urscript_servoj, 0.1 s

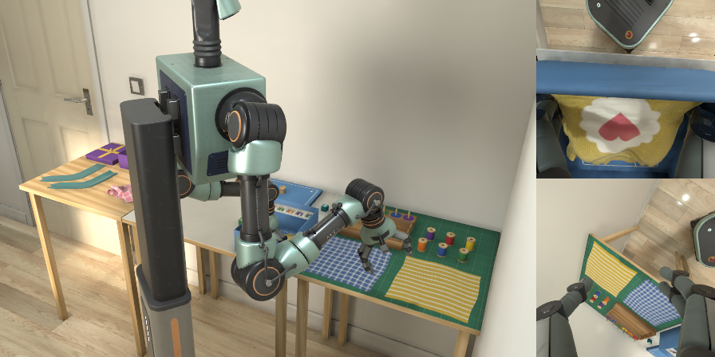R joints -11 12 128 10 -91 -153, 434 -269 1049, 42 0 -91, -85 34 -40, 92, tips 0 -55 146, 12 54 147, -12 54 147. L joints -17 -2 94 -2 -77 -53, 305 226 816, 0 0 -100, -61 79 0, 126, tips 0 88 137, 12 -87 138, -12 -88 138. Torso joints 916. Base. Camera -313 -1114 1819, 38 81 -44, 91 -42 0
servoj([-0.1973, 0.2129, 2.2273, 0.1738, -1.5796, -2.6670]) # right
rq_move(70) # right
set_thumb([0.000, -0.055, 0.146]) # right
set_index([0.012, 0.054, 0.147]) # right
set_middle([-0.012, 0.054, 0.147]) # right
servoj([-0.3015, -0.0338, 1.6439, -0.0330, -1.3411, -0.9187]) # left
rq_move(0) # left
set_thumb([0.000, 0.088, 0.137]) # left
set_index([0.012, -0.087, 0.138]) # left
set_middle([-0.012, -0.088, 0.138]) # left
set_torso([0.916])
set_base([0.000, 0.000, 0.0000])

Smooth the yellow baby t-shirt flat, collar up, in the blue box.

rq_move(69) # right
set_thumb([0.000, 0.083, 0.140]) # left
set_index([0.012, -0.084, 0.140]) # left
set_middle([-0.012, -0.083, 0.141]) # left
set_base([0.000, 0.000, -0.0003])
